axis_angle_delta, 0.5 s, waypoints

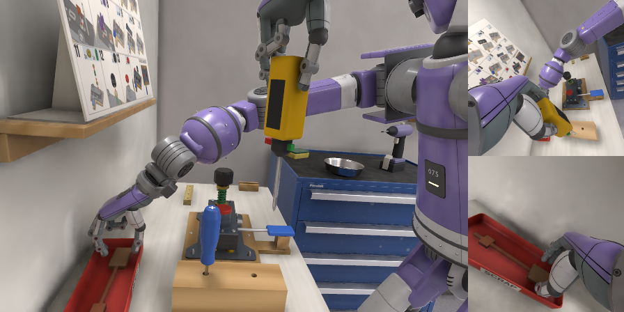R 685 -51 43, 0 1 -100, 100 0 0, 45, tips 14 17 124, 24 74 125, 6 79 126, -10 40 66. L 425 115 408, -1 2 -100, -44 90 2, 35, tips 16 -20 124, 25 -71 126, 6 -70 125, -10 -43 56. Base. Camera 552 501 403, -16 -95 -26, -99 14 9

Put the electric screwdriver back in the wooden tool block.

right position: -2.3 -5.5 6.7; rotation: -0.90 0.43 -0.01 0.4; gripper: 4.0; thumb: 0.0 0.3 0.0; index: 0.0 0.0 0.0; middle: 0.0 -0.5 -0.1; ring: 0.0 0.0 0.0
left position: 0.0 0.0 0.1; gripper: 2.0; thumb: 0.5 -4.5 -1.8; index: -0.4 2.3 -0.7; middle: -0.1 2.1 -0.9; ring: 0.0 0.0 0.0
